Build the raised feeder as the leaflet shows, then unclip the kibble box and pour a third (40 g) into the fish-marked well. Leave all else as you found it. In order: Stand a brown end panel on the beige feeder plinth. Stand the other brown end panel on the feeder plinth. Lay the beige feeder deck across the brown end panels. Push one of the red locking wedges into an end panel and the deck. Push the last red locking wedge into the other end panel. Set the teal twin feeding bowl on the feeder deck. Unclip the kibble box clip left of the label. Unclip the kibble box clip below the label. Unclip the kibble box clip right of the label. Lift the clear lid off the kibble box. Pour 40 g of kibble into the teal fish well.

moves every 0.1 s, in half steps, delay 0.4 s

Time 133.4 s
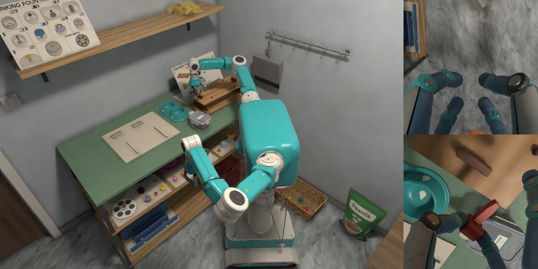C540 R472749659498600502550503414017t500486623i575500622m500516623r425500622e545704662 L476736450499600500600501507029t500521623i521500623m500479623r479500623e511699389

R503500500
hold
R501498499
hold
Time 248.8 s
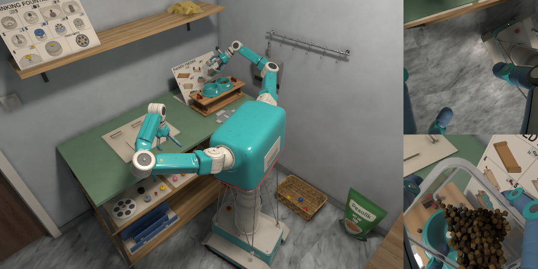C540 R507722701424565496541553574126t500431620i547500623m500574621r454500623e595714656 L434736515500600500533500594066t500540620i595500610m500460620r405500610e425700445

R468500412527456474500
R468500412526456475500
R469500410523456475500
R469500410522454474500
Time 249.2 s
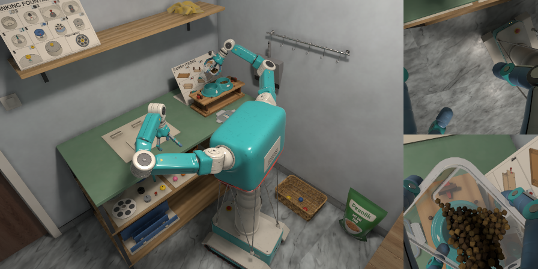C540 R500721684440580498528524593126t500431620i547500623m500574621r454500623e590711656 L434736515500600500533500594066t500540620i595500610m500460620r405500610e425700445

R468500412519452473500
R469502413516452473500
R469504413513450473500e430470482
R469508413510450473500e437456475
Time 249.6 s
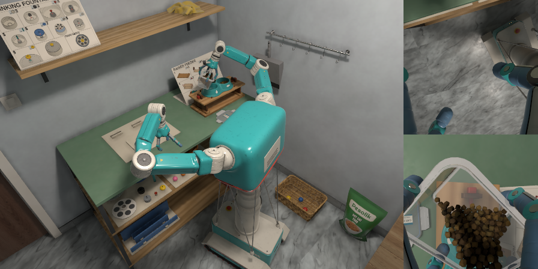C540 R493722665458591497498502600126t500431620i547500623m500574621r454500623e578709657 L434736515500600500533500594066t500540620i595500610m500460620r405500610e425700445

R470514415509450475500e440450469
R470532420506452475500e443462469
R476552429503458477500e444490476
R482576450500474486500e462522492
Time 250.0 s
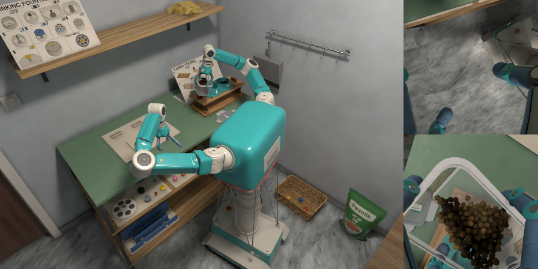C540 R486724646479598498461494592126t500431620i547500623m500574621r454500623e561705655 L434736515500600500533500594066t500540620i595500610m500460620r405500610e425701445

R491594470500488494500
R497602483
R499602487
R497596489
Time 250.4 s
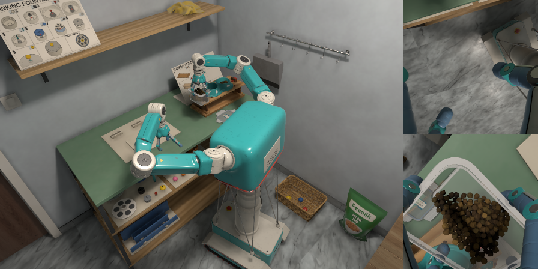C540 R480731629498600498431500572126t500431620i547500623m500574621r454500623e548698649 L434736515500600501533499594066t500540620i595500610m500460620r405500610e425701445

R497588491
R500576494
R501564496
R501546496
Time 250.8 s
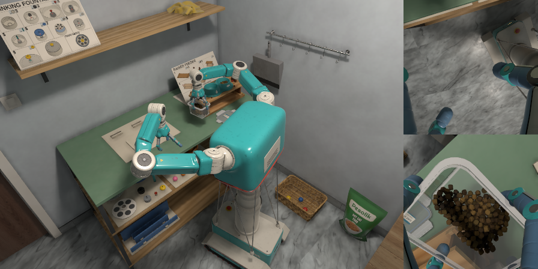C540 R479754624501600499427502569126t500431620i547500623m500574621r454500623e545708650 L434736515500600500533500594066t500540620i595500610m500460620r405500610e425701445

R500526497
R501510499
hold
hold
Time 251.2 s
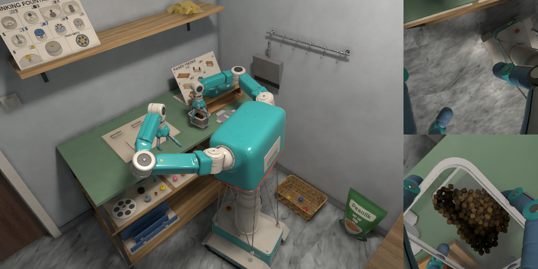C540 R478772623501600499427502569126t500431620i547500623m500574621r454500623e544717651 L434736515500600501533499594066t500540620i595500610m500460620r405500610e425701445

hold
hold
hold
hold
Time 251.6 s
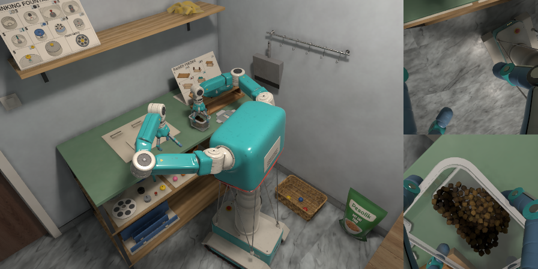C540 R478776623501600499427502569126t500431620i547500623m500574621r454500623e544719651 L434736515500600501533499594066t500540620i595500610m500460620r405500610e425701445

hold
R500498500
R500502500
R501506499
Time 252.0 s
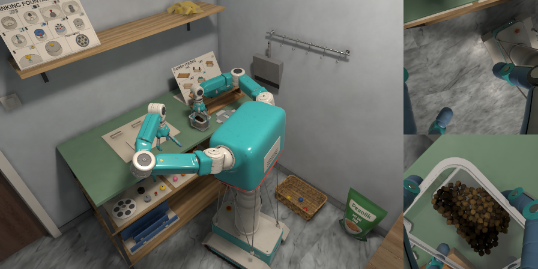C540 R478776623501600499427502569126t500431620i547500623m500574621r454500623e544719651 L434736515500600500533500594066t500540620i595500610m500460620r405500610e425701445

R501506499
R501504499
R501504499
R501506499
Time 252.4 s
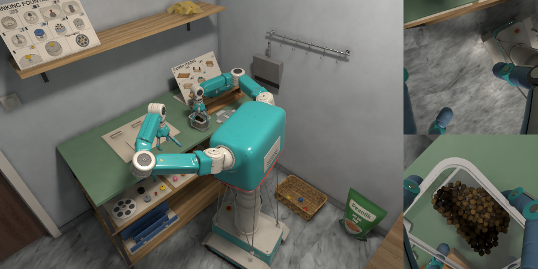C540 R478777623501600499427502569126t500431620i547500623m500574621r454500623e544719651 L434736515500600500533500594066t500540620i595500610m500460620r405500610e425701445

R501508499
R501496499
hold
hold
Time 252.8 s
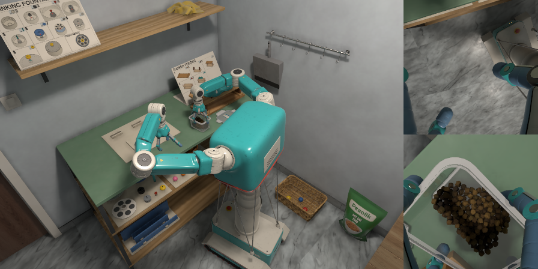C540 R478778623501600499427502569126t500431620i547500623m500574621r454500623e544720651 L434736515500600501533500594066t500540620i595500610m500460620r405500610e425701445

hold
hold
hold
R503498500t500528503i468500493m500463506r533500493
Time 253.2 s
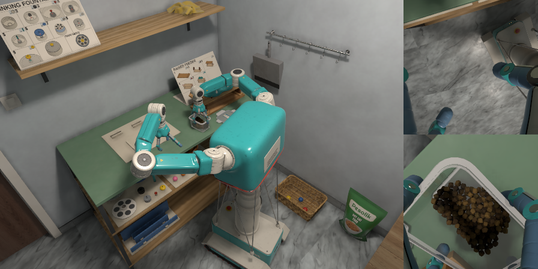C540 R478778623501600499427501569126t500431620i547500623m500574621r454500623e544720651 L433736515500600500533500594066t500540620i595500610m500460620r405500610e425701445

Rt500505501i494500500m500494503r506500500
Rt500499500i501500501m500501501r499500501
Rt500498500i501500500m500502501r498500500
Rt500497500i502500500m500501500r498500500
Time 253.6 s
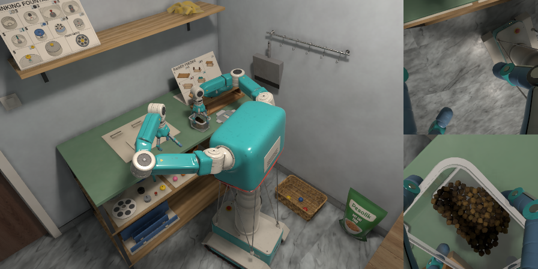C540 R478778623501600499427501569126t500431620i547500623m500574621r454500623e544720651 L434736515500600500533499594066t500540620i595500610m500460620r405500610e425701445

Rt500497500i506500500m500502499r493500500
Rt500494501i525500499m500508494r475500499
Rt500491498i533500494m500518487r469500495
Rt500490495i526500492r474500492
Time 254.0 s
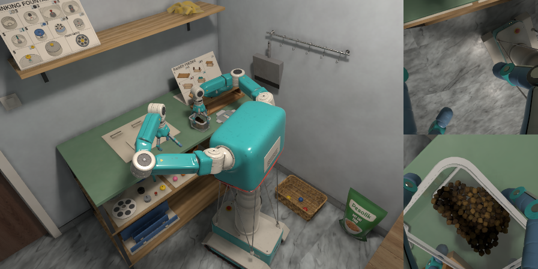C540 R478778623501600499427501569126t500428619i550500623m500579620r450500623e544720652 L434736515500600501533499594066t500540620i595500610m500460620r405500610e425701445

Rt500495496m500508494
Ri504500497m500499501
Rt500501500m500494504r498500499
Rt500501501m500493505
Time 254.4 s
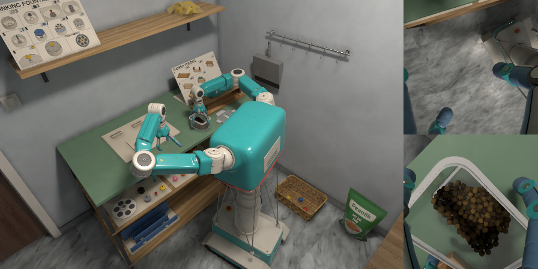C540 R478779623501600499427502569126t500420620i572500623m500587615r429500623e544720652 L434736515500600500533500594066t500540620i595500610m500460620r405500610e425701445

Rm500492505
Rm500494504
hold
hold
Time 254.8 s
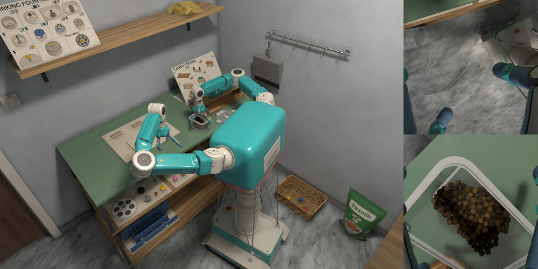C540 R478779623501600499427502569126t500415616i584500617m500593610r416500616e544720652 L434736515500600501533500594066t500540620i595500610m500460620r405500610e425701445

R501482499
R501464499
R501446499
R506432500
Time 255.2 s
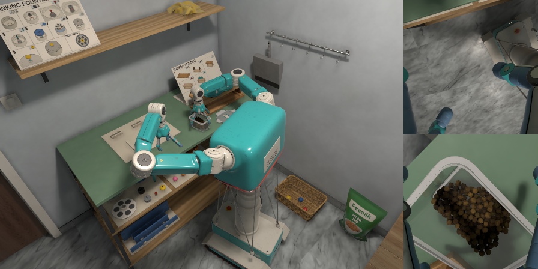C540 R478779623501600499427502569126t500416617i584500617m500585615r416500617e544720652 L434736515500600501533499594066t500540620i595500610m500460620r405500610e425701445

R511416500
R520408500
R540410501
R559420504
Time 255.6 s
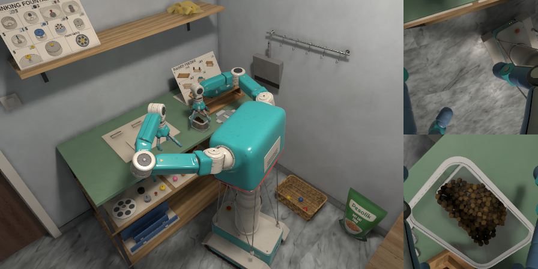C540 R478772623501600499427502569126t500416617i584500617m500584616r416500617e544717651 L434736515500600500533500594066t500540620i595500610m500460620r405500610e425701445

R578434506501500501500
R588446504
R590452504
R588456504e581472503
